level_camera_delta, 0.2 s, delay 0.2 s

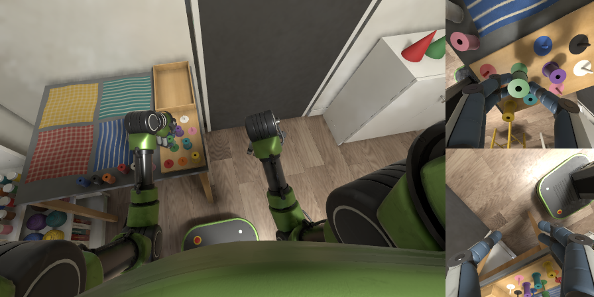R 127 674 354, 0 100 0, -33 0 -94, 60, tips 0 -39 145, 12 38 146, -12 38 146. L -214 718 393, 0 100 0, 33 0 94, 23, tips 0 21 145, 12 -20 147, -12 -18 146. Base. Camera 808, 0 90 44, 100 0 0

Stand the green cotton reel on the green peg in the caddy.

R500500500500500500501t500499500i500501500m500501500 L501507499500500500485t500487495i500514495m500508497 B500500500
